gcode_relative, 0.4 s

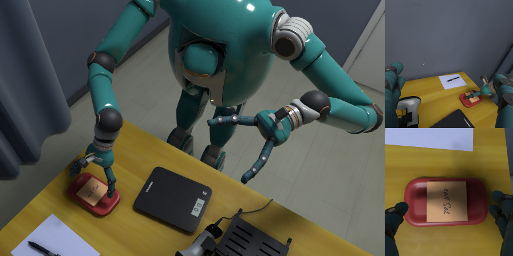R 600 -98 68, 46 -6 -89, 2 -100 8, 121, tips 0 -70 145, 12 69 146, -12 68 147. L 471 265 396, 84 -51 -18, -49 -86 17, 126, tips 0 75 145, 12 -74 147, -12 -74 147. Camera 875 361 963, -56 -27 -78, -51 85 7

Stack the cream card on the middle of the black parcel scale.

T1 G91 G1 X-39.7 Y24.0 Z14.7 A-2.7 B3.2 C12.9 S121.2
